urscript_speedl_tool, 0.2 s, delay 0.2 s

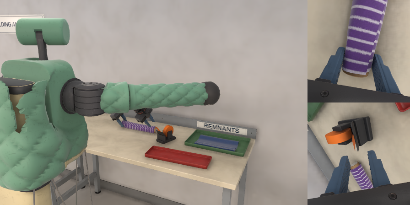R -22 639 1711, 45 79 42, -58 61 -54, 30. L -232 768 2050, 47 87 14, -44 37 -82, 44. Base. Camera 799, 0 28 96, 100 1 0

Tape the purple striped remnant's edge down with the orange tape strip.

speedl(in_tool([0.011, -0.014, 0.091, -0.01, -0.04, -0.05]), a=5) # right
rq_move(205) # right
speedl(in_tool([0.000, 0.000, 0.000, 0.00, 0.00, 0.00]), a=5) # left
rq_move(160) # left
set_base([0.000, 0.000, 0.00])
